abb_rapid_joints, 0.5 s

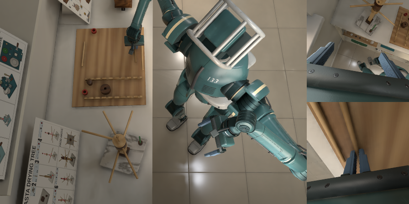R joints 78 114 -133 121 -127 51 -29, 106 -498 25, -10 -13 -99, 80 -61 0, 9. L joints 133 75 -82 135 -64 89 -144, 313 218 474, 46 -27 -85, -52 -85 -1, 110. Torso joints 491. Base. Camera 652 295 1614, -24 -26 -94, -76 65 1
T_ROB_R: MoveAbsJ [78.3,114.3,-133.3,121.4,-127.5,51.3,-29.4], vmax, fine, tool0;
T_ROB_R: g_MoveTo 8.6;
T_ROB_L: MoveAbsJ [132.9,75.3,-81.7,135.5,-64.0,88.8,-144.4], vmax, fine, tool0;
T_ROB_L: g_MoveTo 110.0;
Set_torso [491.4];
Set_base [0.0,0.0,0.0];

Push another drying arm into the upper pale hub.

T_ROB_R: MoveAbsJ [70.7,120.7,-114.3,133.1,-119.3,62.2,-31.6], vmax, fine, tool0;
T_ROB_R: g_MoveTo 0.0;
T_ROB_L: MoveAbsJ [132.9,75.0,-81.7,135.2,-64.0,88.9,-144.4], vmax, fine, tool0;
Set_torso [490.4];
Set_base [-0.1,-0.1,0.0];
